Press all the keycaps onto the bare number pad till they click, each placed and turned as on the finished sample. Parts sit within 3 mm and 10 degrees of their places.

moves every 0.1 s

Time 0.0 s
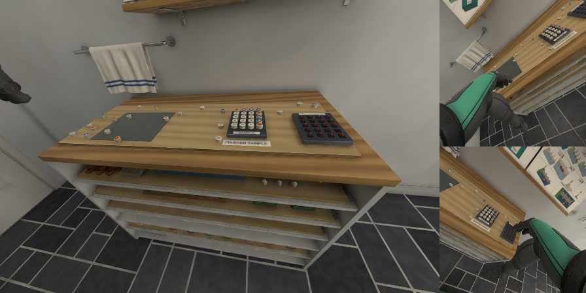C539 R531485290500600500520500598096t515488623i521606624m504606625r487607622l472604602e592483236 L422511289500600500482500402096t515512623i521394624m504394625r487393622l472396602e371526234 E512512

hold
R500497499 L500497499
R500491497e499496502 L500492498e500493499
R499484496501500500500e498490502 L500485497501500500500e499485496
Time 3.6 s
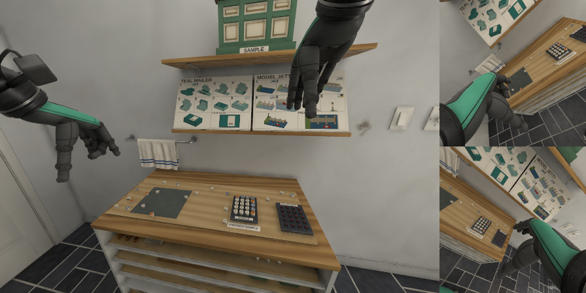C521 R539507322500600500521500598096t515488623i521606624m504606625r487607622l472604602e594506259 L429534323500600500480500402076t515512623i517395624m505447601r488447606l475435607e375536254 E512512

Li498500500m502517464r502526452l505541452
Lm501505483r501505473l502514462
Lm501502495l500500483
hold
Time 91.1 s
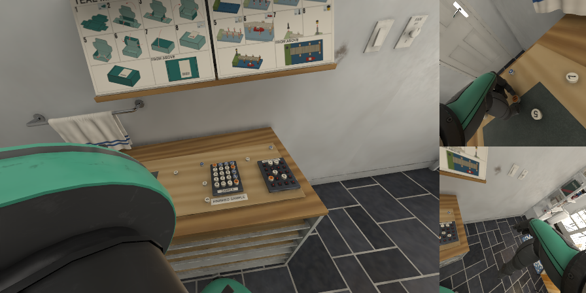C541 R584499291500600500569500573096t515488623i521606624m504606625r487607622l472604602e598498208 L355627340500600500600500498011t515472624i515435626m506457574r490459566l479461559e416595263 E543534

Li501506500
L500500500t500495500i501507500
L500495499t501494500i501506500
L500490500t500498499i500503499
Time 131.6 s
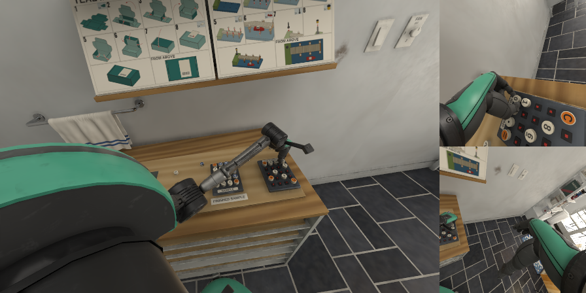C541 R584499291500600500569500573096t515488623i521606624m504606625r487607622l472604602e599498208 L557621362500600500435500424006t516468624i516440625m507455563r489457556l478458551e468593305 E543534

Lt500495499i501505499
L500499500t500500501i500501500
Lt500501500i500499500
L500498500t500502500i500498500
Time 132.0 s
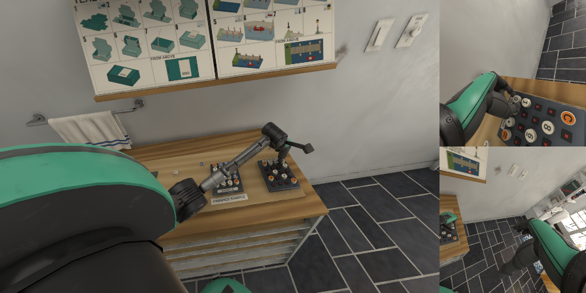C541 R584499291500600500569500573096t515488623i521606624m504606625r487607622l472604602e598498208 L557621362500600500435499424008t516470624i516439625m507455563r489457556l478458551e468593305 E543534

L500494500t500502500i500498500
L499490499t500502500i500498500
L497488497498500502500t500502500
L495490495495500504500t499501500i499497500m500500502r500502503l500501503
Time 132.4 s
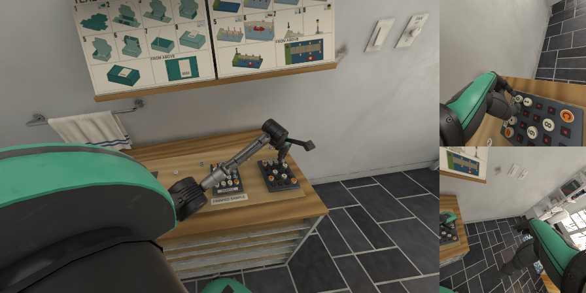C541 R584499291500600500569500573096t515488623i521606624m504606625r487607622l472604602e599498208 L556617361498600498435497424011t516472624i516437625m507455563r489457556l478458551e468593306 E543534

L494494494495500504500m500501507r501503504
L494499493495500504500m500500505r500500505l501502506
L495504495i500499500m500500503r500500503l501501503
L498509498m500501504r500500502l500500503
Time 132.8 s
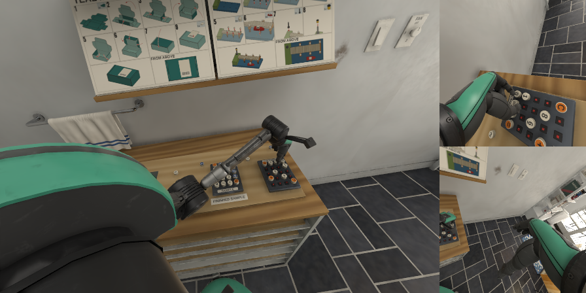C541 R584499291500600500569500573096t515488623i521606624m504606625r487607622l472604602e598498208 L554618359494600493435490424013t515472624i515434625m507456569r490459561l478460556e469592307 E543534

L499515500r500500502l500500502
L500519500m500501504r500500502
L499519498r500500502
Li500497501m500499502r500500502l501500501
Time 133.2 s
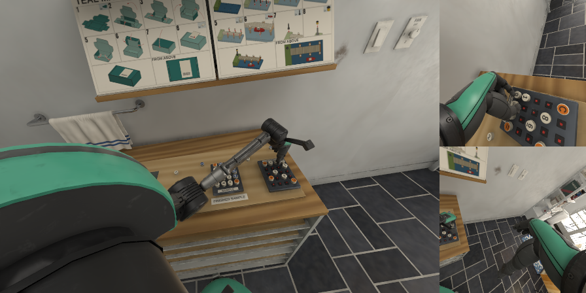C541 R584499291500600500569500573096t515488623i521606624m504606625r487607622l472604602e599498209 L555619360496600495435493424010t515472624i515437624m507457573r490459564l478460558e469593307 E543534

Li500495502
Lr500500502
L498517497i499494502r500501501l500501501
L498511497i499493503
L498501497i499492503
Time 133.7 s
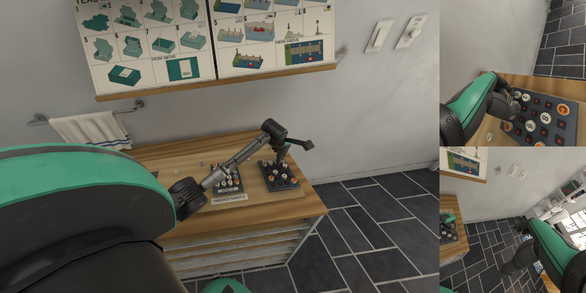C541 R584499291500600500569500573096t515488623i521606624m504606625r487607622l472604602e599498209 L555619360496600495435494424010t515472624i515437624m507457574r490460566l479461559e468593307 E543534

L496496498i499492503
L493495501499501501500
L481494505501501499500
L463492508503503498500i500502499
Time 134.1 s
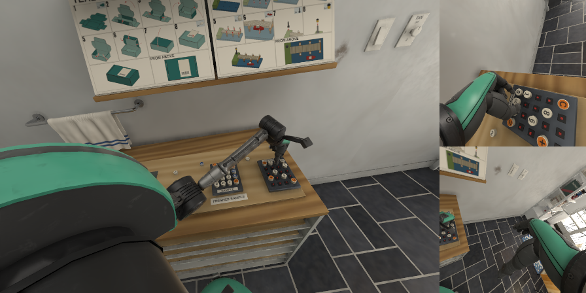C541 R584499291500600500569500573096t515488623i521606624m504606625r487607622l472604602e598498208 L550617359495600494435492425015t515472624i514429627m507456574r490460566l478461560e465593306 E543534

L443490512504504497500t500501500i501504498
L428491514504505496500
L420494514503505497500i500502499
L417496512502506498500
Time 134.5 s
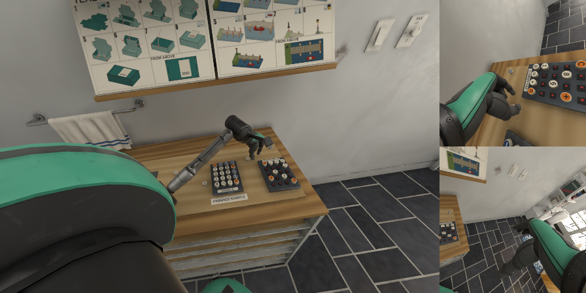C541 R584499291500600500569500573096t515488623i521606624m504606625r487607622l472604602e599498208 L524614365500600500430499428013t515473624i515433625m507456574r490460566l478461560e441593304 E543534

L418498509500506500500e440489478
L419500506500506500500e448489473
L420500503499506500500e456490470
L420500501499506501500e463491468
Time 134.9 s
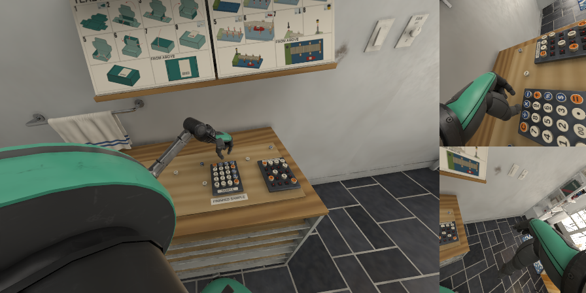C541 R584499291500600500569500573096t515488623i521606624m504606625r487607622l472604602e599498208 L492613369501600501425501434013t515473624i515434625m507456574r490460566l478461560e419589293 E543534

L420500498499506501500e471493467
L420502495499505501500e477495466
L420502492499505501500
L421502489499506501500
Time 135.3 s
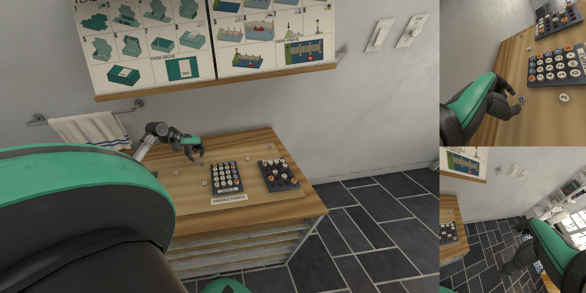C541 R584499291500600500569500573096t515488623i521606624m504606625r487607622l472604602e599498208 L460613367501600500420501440013t515473624i515434625m507456574r490460566l478461560e409586280 E543534

L422501485499506501500
L423502482499505501500
L423502478499505500500
L424502475499506500500
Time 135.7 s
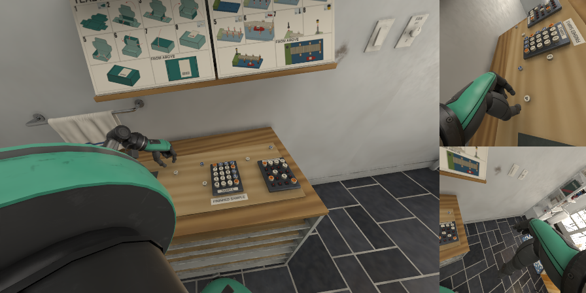C541 R584499291500600500569500573096t515488623i521606624m504606625r487607622l472604602e599498208 L430613360500600501415501447013t515473624i515434625m507456574r490460566l478461560e404584270 E543534

L424502471499506501500
L425502468499506501500
L426503465499505500500
L427503462499505500500
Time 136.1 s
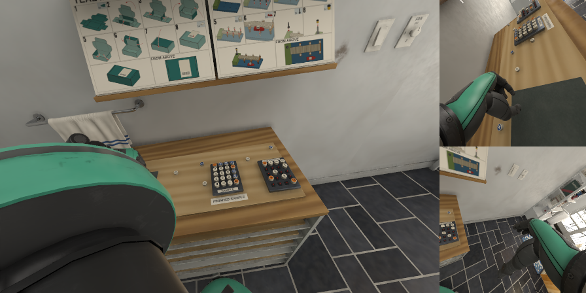C541 R584499291500600500569500573096t515488623i521606624m504606625r487607622l472604602e599498208 L400613349500600501411501454013t515473624i515434625m507456574r490460566l478461560e400580263 E543534

L427503458498505501500
L428504455498506501500
L429505452498506500500
L430507449499506500500
